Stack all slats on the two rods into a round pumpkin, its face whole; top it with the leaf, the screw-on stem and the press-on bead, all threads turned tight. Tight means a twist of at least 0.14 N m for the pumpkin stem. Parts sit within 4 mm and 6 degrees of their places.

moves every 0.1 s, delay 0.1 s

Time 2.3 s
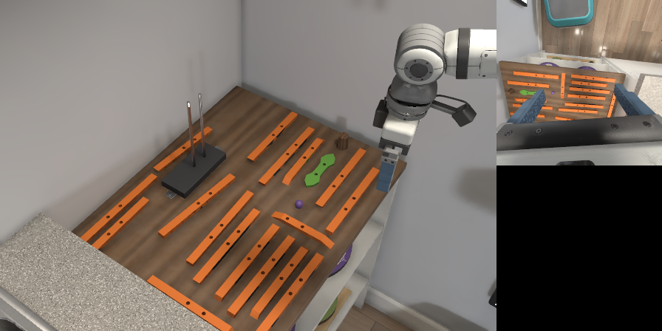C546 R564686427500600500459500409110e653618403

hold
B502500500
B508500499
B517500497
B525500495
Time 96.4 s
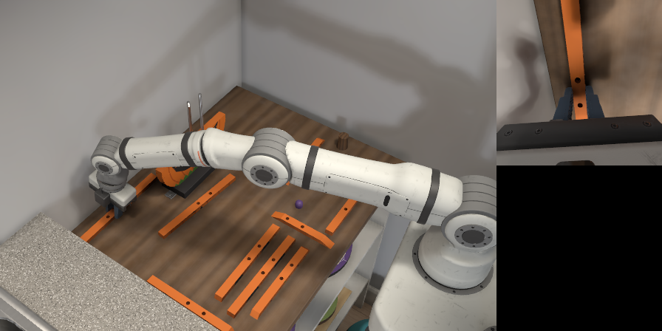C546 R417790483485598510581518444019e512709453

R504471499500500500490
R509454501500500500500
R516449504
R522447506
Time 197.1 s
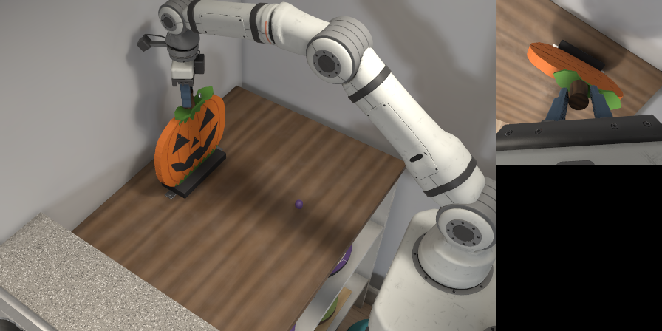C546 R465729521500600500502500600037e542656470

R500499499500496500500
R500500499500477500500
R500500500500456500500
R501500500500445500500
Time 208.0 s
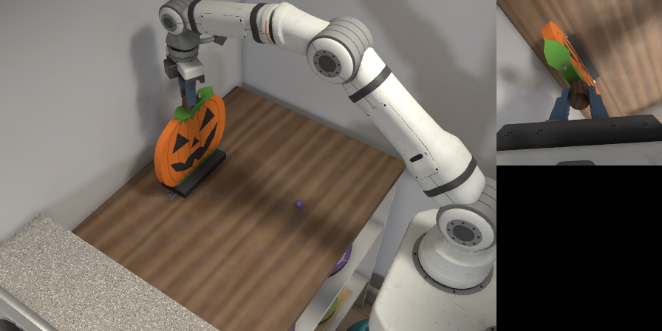C546 R465729520500600500537500407027e542656470

R499499501500558500500
R499499501500558500500
R499499501501559500500
R499499501501559500500
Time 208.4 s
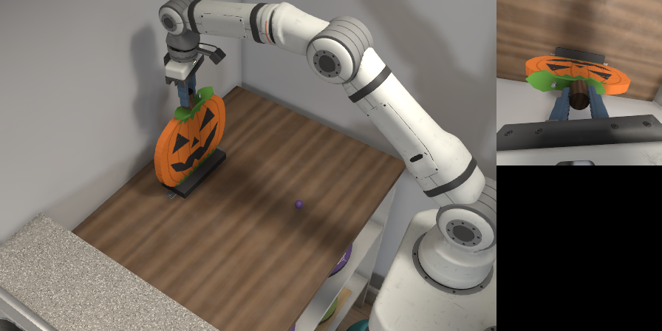C546 R465729520500600500456500410027e542656470

R499499501500558500500
R499499501500558500500
R499499501501558500500
R499499501501558500500
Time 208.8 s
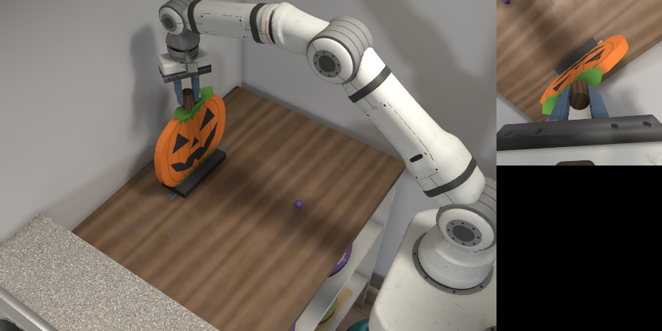C546 R465729520500600500404500473027e542656470

R500499501500558500500
R500499501500558500500
R500499501500559499500
R500499501500559499500
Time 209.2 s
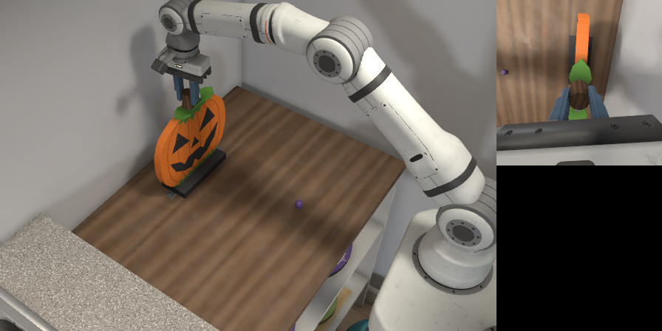C546 R465729520500600500415500553027e542656470

R500499501500558499500
R500499501500558500500
R500499501500554500500
R500499501500535500500
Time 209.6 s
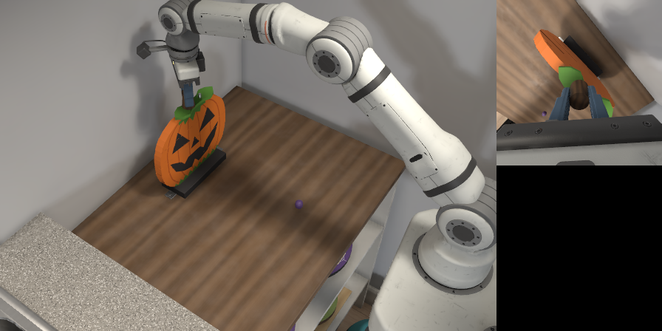C546 R465729520500600500483500599027e542656470

R500499501500514500500
hold
hold
R500499501500500500510
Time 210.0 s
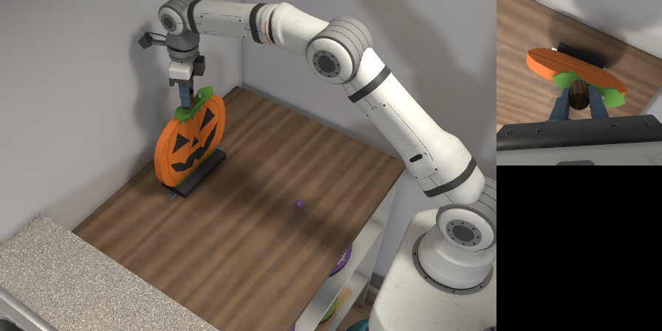C546 R465729520500600500515500599027e542656470

hold
hold
hold
R501499499500496500500
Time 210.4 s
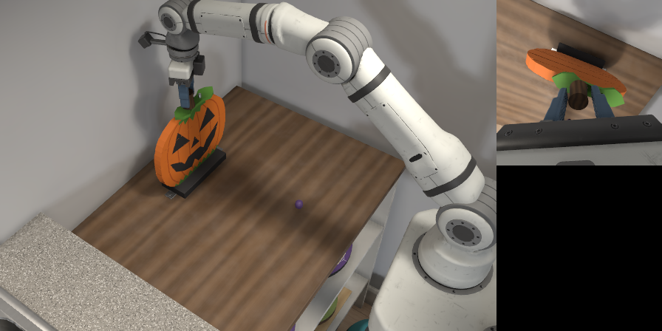C546 R465729521500600500515500599037e542656470

R501500499500478500500
R500500500500458500500
R500500500500448500500
R500499500500446500500
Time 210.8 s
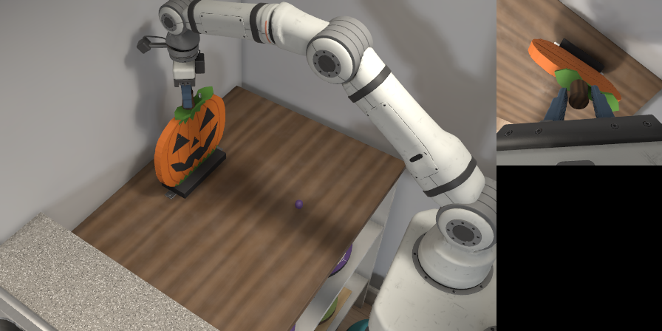C546 R465729520500600500485500599037e542656470

R500499500500446500500
R500500500500446500500
R500500500500446500500
R500499500500445500500
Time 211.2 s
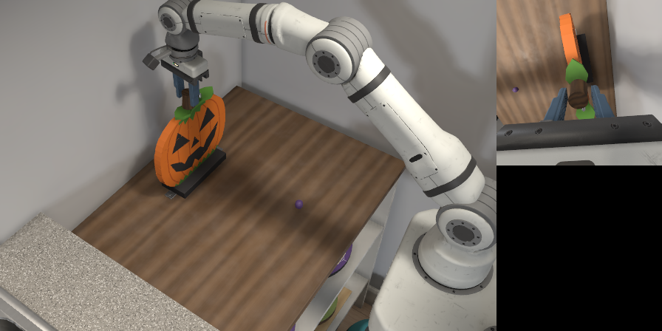C546 R465729521500600500420500560037e542656470

R501499500500445500500
R501500500500446500500
R500500500500446500500
R500500499499446500500
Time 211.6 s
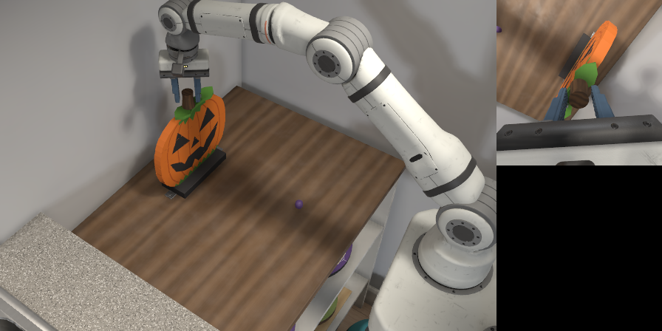C546 R465729521500600500401500486037e542656470

R500500499499446500500
R501500500500446500500
R500499500500446500500
R500499500500446500500
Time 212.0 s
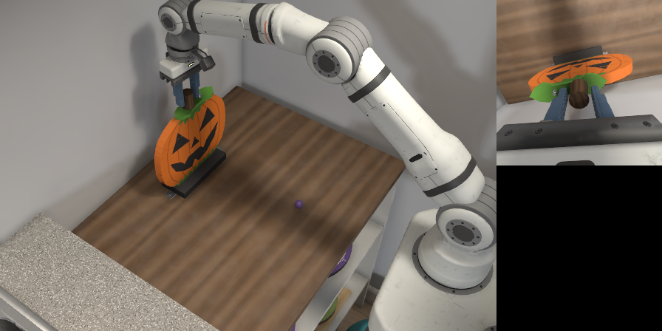C546 R465729520500600500440500420037e542656470

R500500500500446500500
R501500500500446500500
R500499500500446500500
R500500500500446500500
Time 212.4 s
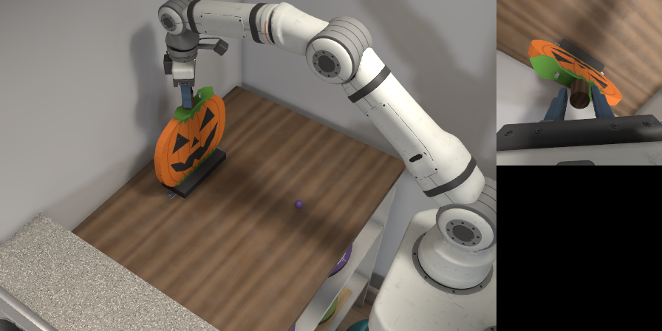C546 R465729520500600500513500401037e542656470

R500500500500446500500
R500500500500446500500
R500499500500445500500
R500500500500445500500
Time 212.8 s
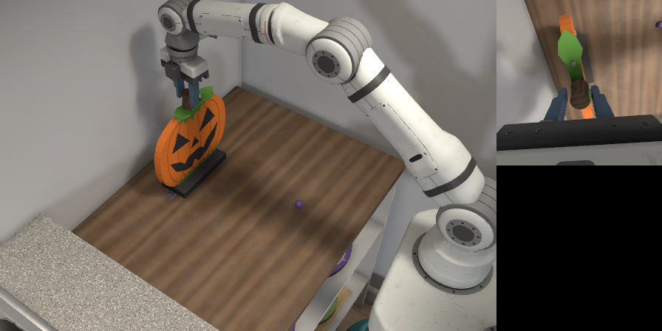C546 R465729520500600500579500439037e542656470

R500500500500446500500
R501500500500450500480
R501499500500471500500
R500499500500493500500
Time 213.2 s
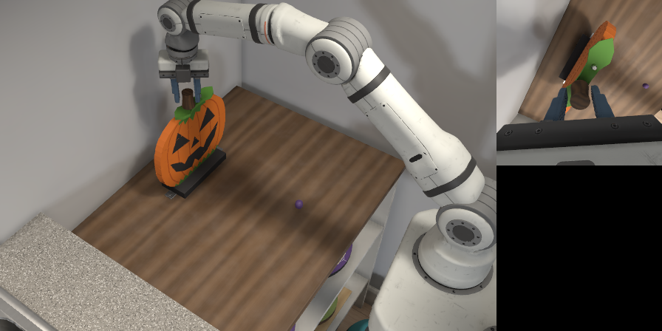C546 R465729520500600500599500511037e542656470

hold
R500499500500505500500
R500499500500524500500
R500499500500545500500
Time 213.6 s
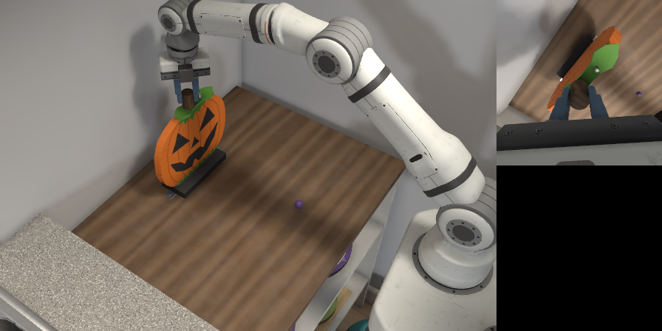C546 R465729520500600500599500515027e542656470

R500499500500556500500
R500499500500558500500
R499499500500558500500
R499499500500558500500
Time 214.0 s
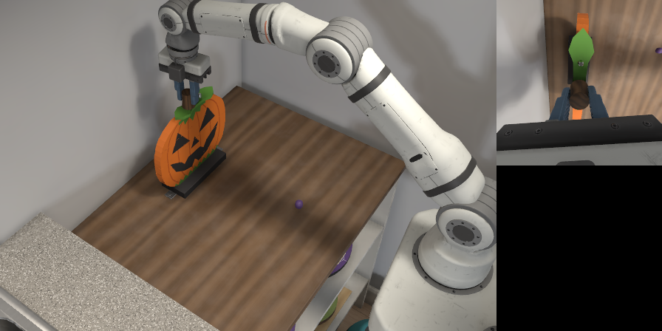C546 R465729520500600500584500446027e542656470

R499499500501558500500
R499499500501558500500
R499499500500558500500
R499499501500559500500
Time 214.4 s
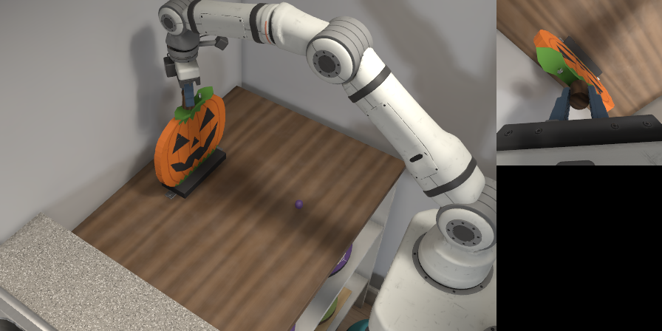C546 R466729520500600500517500401027e542656470

R499499501501559500500
R499499501501558500500
R499499501501558500500
R499499501501558500500
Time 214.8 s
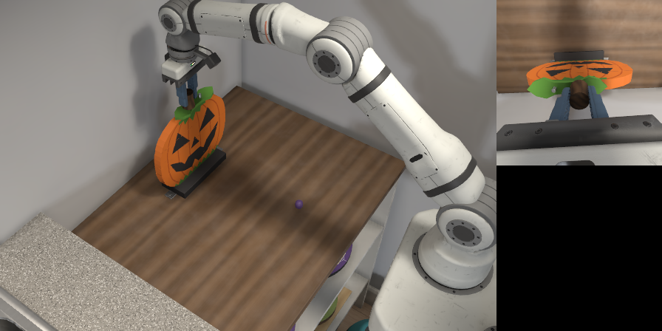C546 R465729520500600500438500422027e542656470

R499499501501558500500
R499499501501558500500
R499499501501559500500
R500499501501559500500
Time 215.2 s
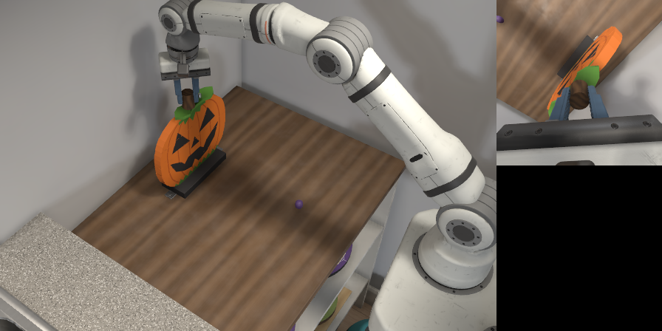C546 R465729520500600499400500494027e542656470

R500499501501558500500
R500499501501558499500
R500499501500558499500
R500499501500558500500
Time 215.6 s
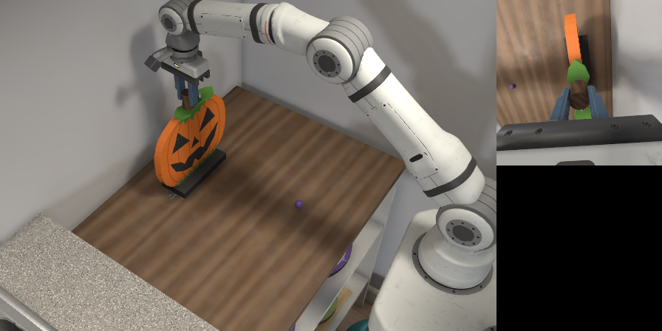C546 R465729520500600500429500570027e542656470

R500499501500558500500
R500499501500555500500
R500499501500535500500
R500499501500514500500
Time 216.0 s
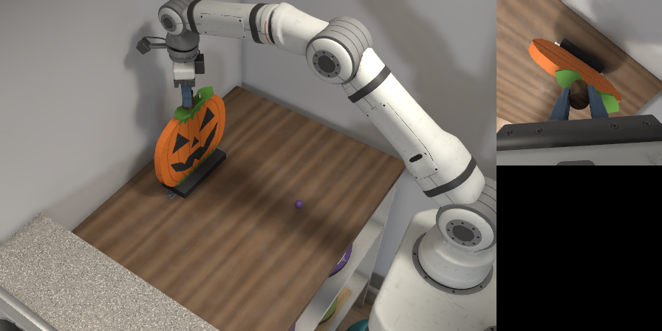C546 R465729520500600500493500600027e542656470

hold
hold
R500499500500499500510
hold
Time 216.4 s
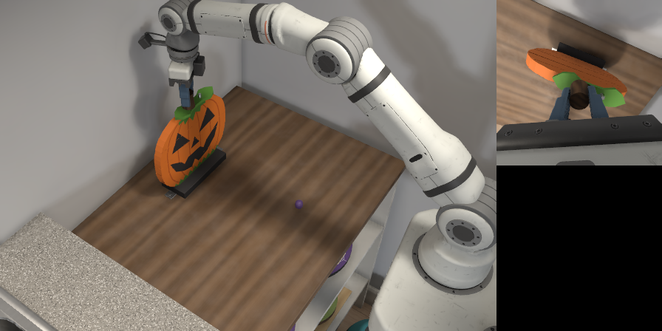C546 R465729520500600500515500599027e542656470

hold
R501499500
R501500500500496500500
R501500500500478500500
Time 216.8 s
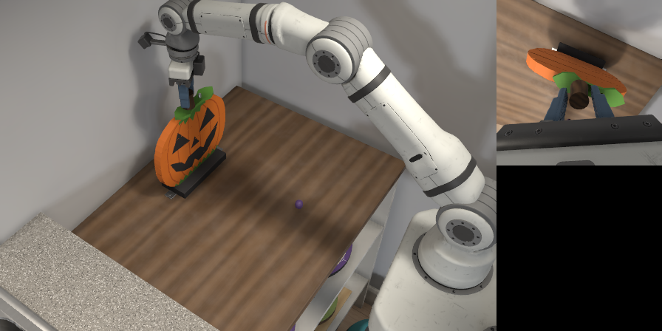C546 R465729520500600500515500599037e542656470

R500500500500459500500
R500499500500448500500
R500500500500446500500
R500500500500446500500
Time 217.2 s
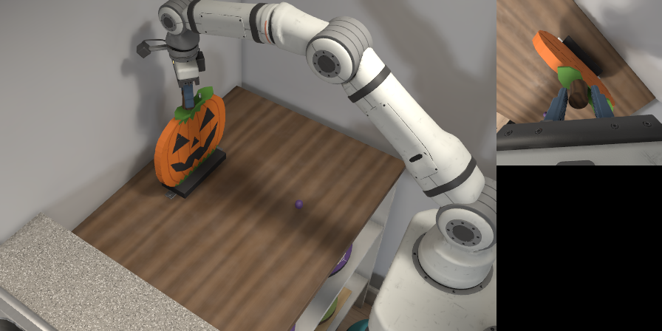C546 R465729521500600500466500594037e542656470

R500500500500446500500
R500499500500446500500
R500499500500446500500
R500499500500446500500
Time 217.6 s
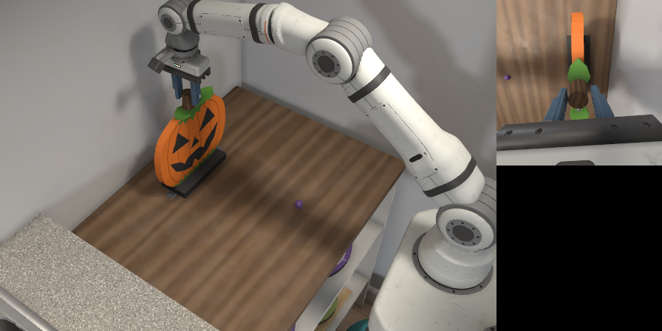C546 R465729521500600500410500543037e542656470

R500500500500446500500
R501500500500446500500
R501500499499446500500
R501500499499446500500
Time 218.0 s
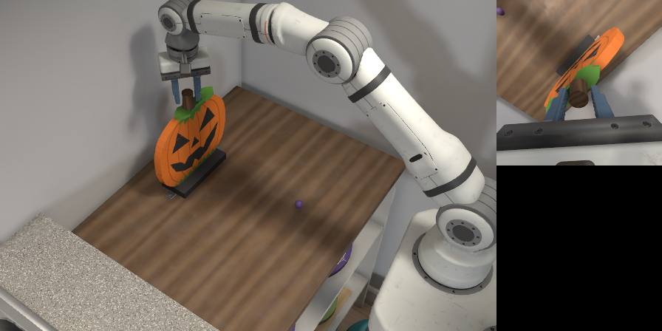C546 R465729521500600500406500467037e542656470

R500500500500446500500
R500499500500445500500
R500499500500445500500
R500500500500446500500
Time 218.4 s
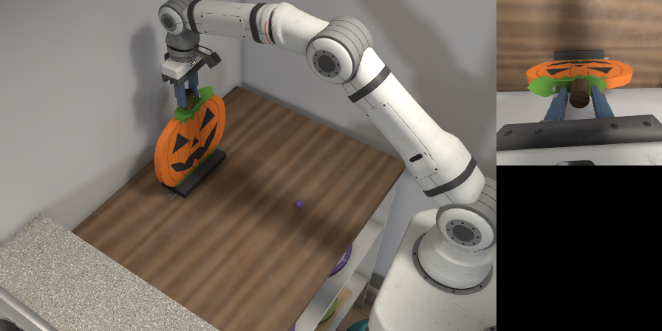C546 R465729520500600500456500410037e542656470

R500500500500446500500
R500500500500446500500
R500500500500446500500
R500500500500446500500
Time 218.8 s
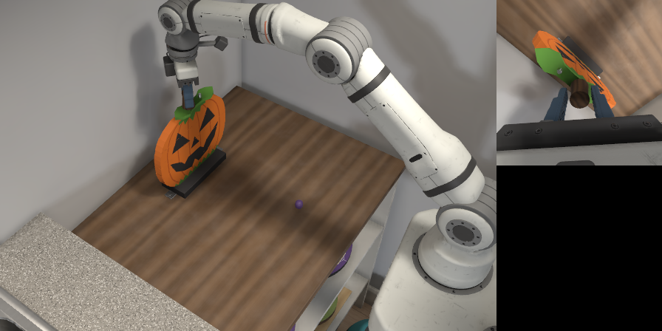C546 R465729520500600500532500405037e542656470

R500499500500446500500
R500499500500446500500
R501499500500446500500
R501500500500446500500
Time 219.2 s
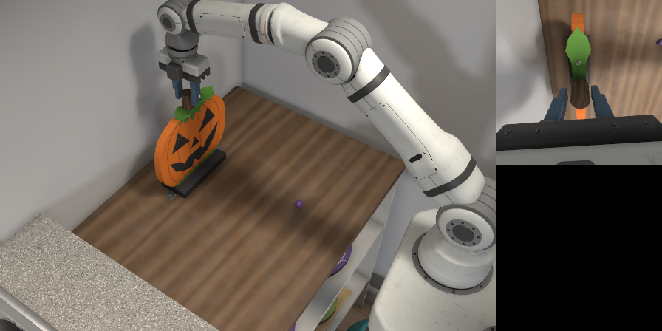C546 R465729520500600500589500455037e542656470

R500500500500450500480
R500500500500470500500
R500500500500492500500
hold
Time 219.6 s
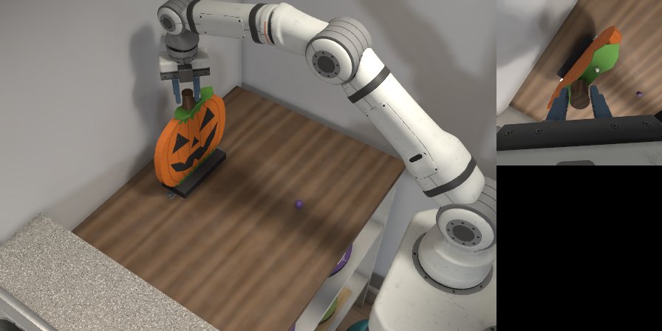C546 R465729520501600500598499518029e542656470

R500499500500506500500
R500499500500524500500
R500499500500545500500
R500499500500556500500
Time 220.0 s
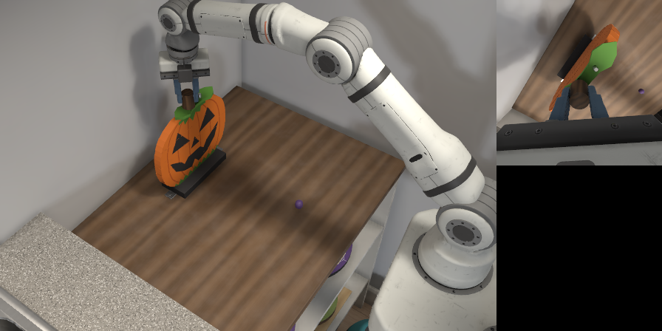C546 R465729520500600500600500504027e542656470

R500499500500558500500
R499499500500558500500
R499499500500558500500
R499499500501558500500
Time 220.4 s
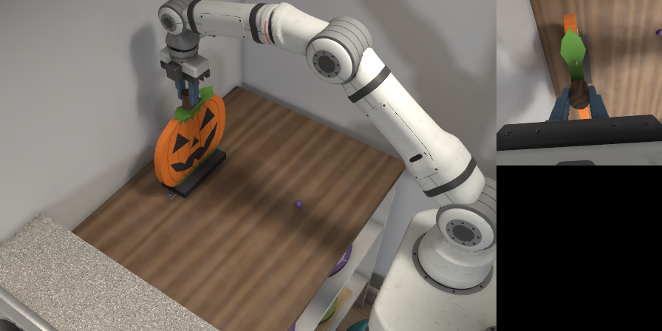C546 R465729520500600500571500430027e542656470

R499499500501558500500
R499499500501558500500
R499499501501559500500
R499499501501559500500
